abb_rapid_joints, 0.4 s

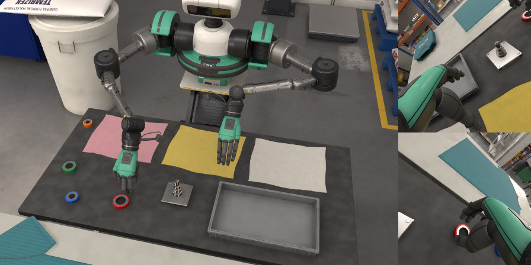R joints 91 35 -94 78 58 -56 53, 657 -151 92, 0 0 -100, 100 1 0, 35, tips 15 22 125, 24 72 125, 6 73 125, -10 40 66, -22 39 59. L joints 103 58 -101 129 53 -74 79, 458 139 147, 0 0 -100, -100 0 0, 96, tips 15 12 123, 21 -106 124, 4 -106 125, -13 -107 122, -28 -104 102. Torso joints 262. Base. Camera 1518 296 1193, -72 -17 -67, -24 97 1
T_ROB_R: MoveAbsJ [90.6,35.3,-94.2,77.9,58.0,-56.4,53.0], vmax, fine, tool0;
T_ROB_R: g_MoveTo 35.0;
T_ROB_R: Set_thumb [15.4,22.3,124.6];
T_ROB_R: Set_index [23.8,72.0,125.2];
T_ROB_R: Set_middle [6.3,72.5,125.4];
T_ROB_R: Set_ring [-9.7,40.1,65.9];
T_ROB_R: Set_little [-21.7,39.4,59.3];
T_ROB_L: MoveAbsJ [103.4,57.8,-101.3,129.3,53.1,-73.6,78.8], vmax, fine, tool0;
T_ROB_L: g_MoveTo 96.0;
T_ROB_L: Set_thumb [15.1,12.0,123.1];
T_ROB_L: Set_index [21.1,-105.7,124.2];
T_ROB_L: Set_middle [4.0,-106.2,125.3];
T_ROB_L: Set_ring [-12.5,-106.9,121.5];
T_ROB_L: Set_little [-28.1,-104.4,102.2];
Set_torso [262.2];
Set_base [0.0,0.0,0.0];

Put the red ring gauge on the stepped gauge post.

T_ROB_R: MoveAbsJ [89.5,36.9,-93.5,75.3,59.5,-54.1,48.8], vmax, fine, tool0;
T_ROB_R: g_MoveTo 75.5;
T_ROB_R: Set_thumb [15.4,1.5,124.6];
T_ROB_R: Set_index [23.8,91.8,125.2];
T_ROB_R: Set_middle [6.3,92.0,125.5];
T_ROB_R: Set_ring [-9.8,39.8,65.6];
T_ROB_R: Set_little [-21.5,39.4,59.3];
Set_base [0.1,0.0,0.0];
